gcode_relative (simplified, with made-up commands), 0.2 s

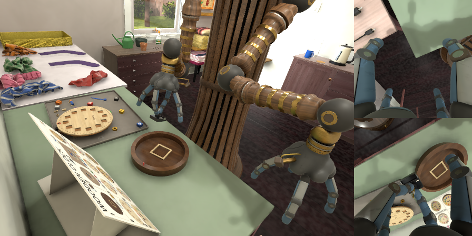R 517 -140 121, 30 1 -95, 95 -1 30, 3, tips 0 -10 178, 116 0 177, 0 13 179, -116 0 177. L 629 439 106, 0 0 -100, 0 -100 0, 195, tips 0 110 179, 110 0 179, 0 -110 179, -110 0 179. Base. Camera 1187 285 603, -76 -37 -54, -50 86 10

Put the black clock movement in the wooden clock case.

T1 G91 G1 X4.6 Y13.7 Z-2.6 A-0.6 B0.6 C1.1 S0.0
